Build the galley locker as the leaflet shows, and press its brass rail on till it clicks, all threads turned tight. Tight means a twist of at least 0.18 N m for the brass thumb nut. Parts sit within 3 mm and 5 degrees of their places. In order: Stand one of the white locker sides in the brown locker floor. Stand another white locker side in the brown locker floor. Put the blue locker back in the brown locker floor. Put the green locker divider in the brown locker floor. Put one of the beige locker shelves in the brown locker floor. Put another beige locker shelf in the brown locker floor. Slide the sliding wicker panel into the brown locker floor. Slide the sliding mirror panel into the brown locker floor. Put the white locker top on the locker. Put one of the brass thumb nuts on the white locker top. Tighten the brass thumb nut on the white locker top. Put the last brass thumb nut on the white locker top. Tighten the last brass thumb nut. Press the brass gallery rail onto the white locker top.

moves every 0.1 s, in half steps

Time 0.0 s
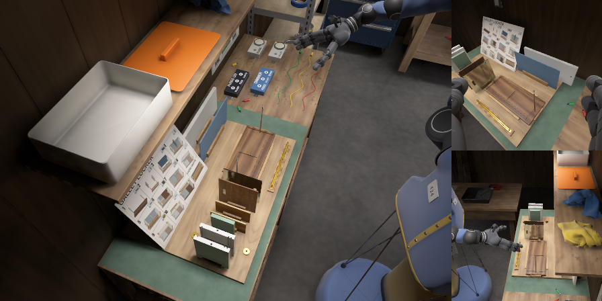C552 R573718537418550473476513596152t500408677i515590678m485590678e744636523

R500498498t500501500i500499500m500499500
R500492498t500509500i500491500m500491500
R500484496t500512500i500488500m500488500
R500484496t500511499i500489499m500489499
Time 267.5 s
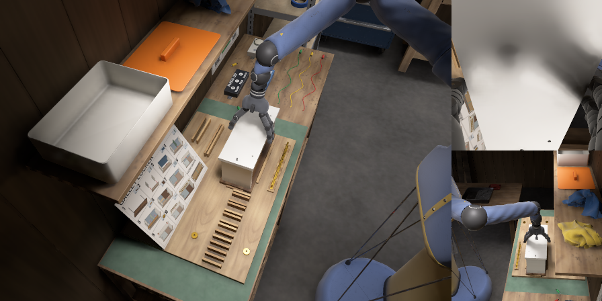C552 R517782491490596475592499462152t500409676i515591678m485590678e617655554

R500476492500498500500t500509500i500491500m500492500
R499454484502496498500t500513501i500487500m500488500
R496440468506494498500t500512500i500489499m500489499
R492440454508490496500t500509500i500504500m500490500
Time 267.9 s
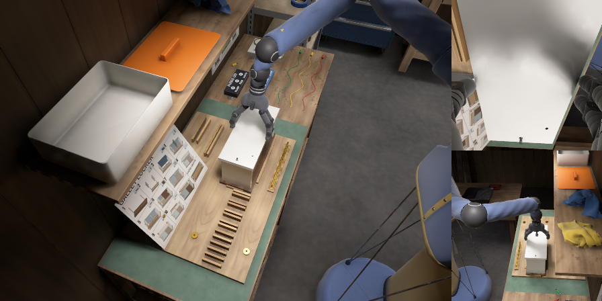C552 R517775488491597477593500464136t500420677i515579678m485578678e616651552

R485446439510486497500t500506500i500508500m500489500
R481458431514486497500t500505500m500488500e433460449
R478470425516486497500t500505500m500489500e423458438
R474478423516486499500t500506500m500489500
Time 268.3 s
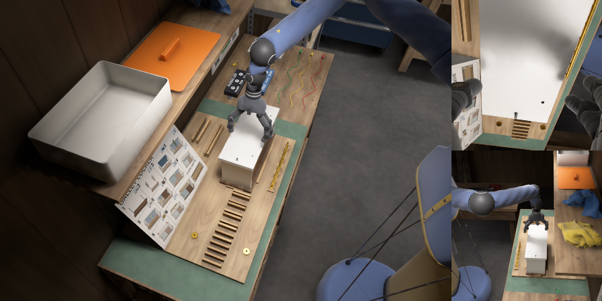C552 R513766475495599485596501473125t500428677i515587678m485565678e603643543

R472488422516486499500t500506500m500489500
R470496424516488501500t500505500m500489500
R468502424516490501500t500505500m500488500
R466508426516490503500t500505500m500488500e422490418
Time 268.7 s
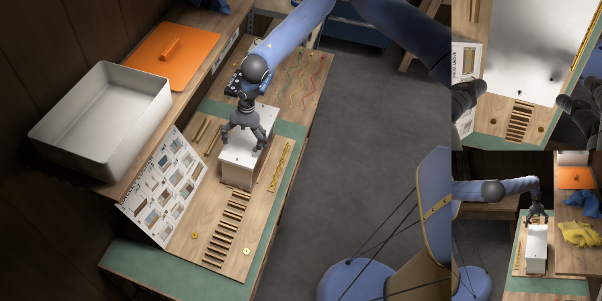C552 R506765460496600496598503482111t500435677i515587678m485551678e586639528

R464512428516490503500t500505500m500488500
R461516430516492503500t500505500m500488500
R463520432514492503500t500505500m500488500
R461524434514492505500t500505500m500488500
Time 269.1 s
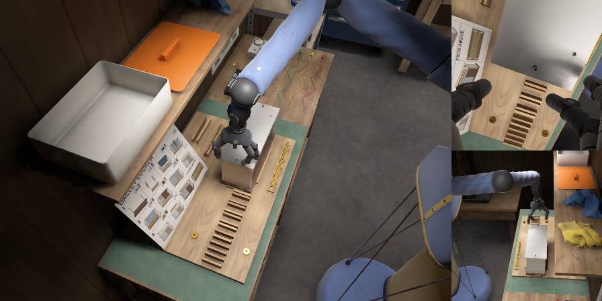C552 R497769446495600506599505489098t500441677i515587678m485536678e571638510

R461526436512492505500t500505500m500489500
R461528436510494504500t500505500m500494500e446516415
R461530440510494504500t500506500m500496500
R461532440510494504500t500506500
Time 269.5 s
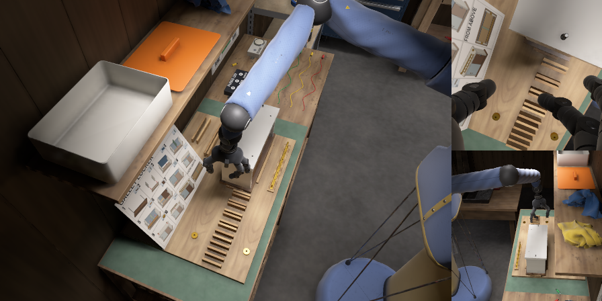C552 R488776434493599513600508495087t500447677i515587678m485526678e560640493

R461534440508494504500t500510500
R461538442506494504500t500511500
R461540444504496504500t500512500
R461540446502496502500t500512500
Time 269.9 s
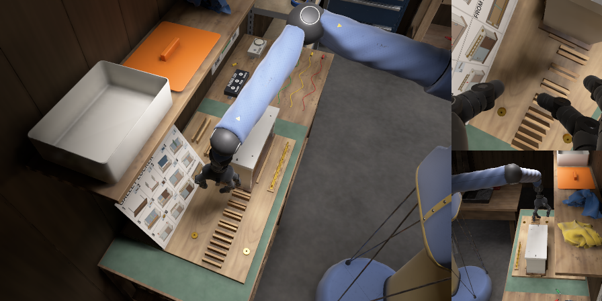C552 R479784422491598517600510499074t500460677i515587678m485525678e552647477

R463542446502494502500t500513500
R463542448500494502500t500505498i500494501m500496498
R465544448498494500500t500514495i500483503m500488496e477546437
R465546448496494498500t500503500i500494500m500501500e481544439
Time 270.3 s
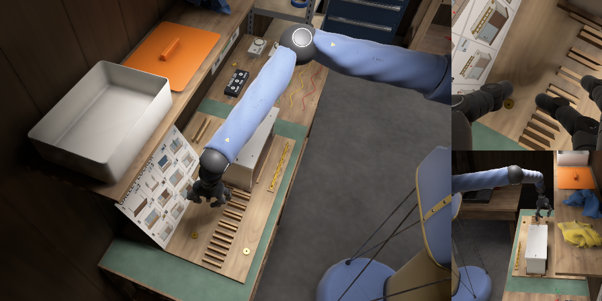C552 R471794412491598517600509502055t500473675i515580680m485521676e546656464

R467548448494492498500i500492499
R467548448492492498500i500494498
R468550450490492496500i500492499
R470552452488492493500i500490499
